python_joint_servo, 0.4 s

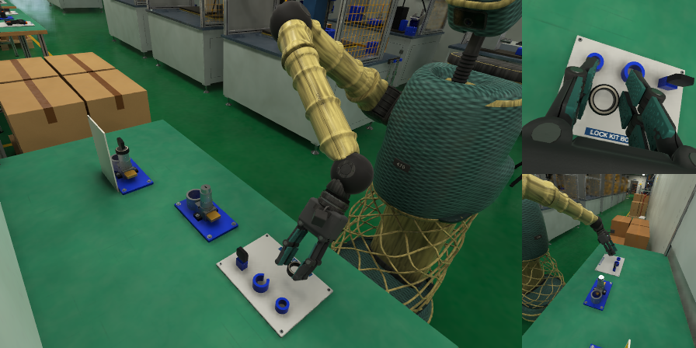R joints 125 12 58 106 -103 -55 -88, 774 133 84, 60 8 -80, 13 -99 0, 38. Torso joints 508. Camera 1108 431 616, -49 -66 -57, -83 56 7
arm.servo_j([2.173, 0.205, 1.014, 1.851, -1.802, -0.966, -1.528])
arm.gripper.move(0.038)
torso.move(0.508)

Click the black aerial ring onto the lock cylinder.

arm.servo_j([2.246, 0.345, 1.015, 1.876, -1.719, -0.970, -1.681])
arm.gripper.move(0.000)
torso.move(0.507)
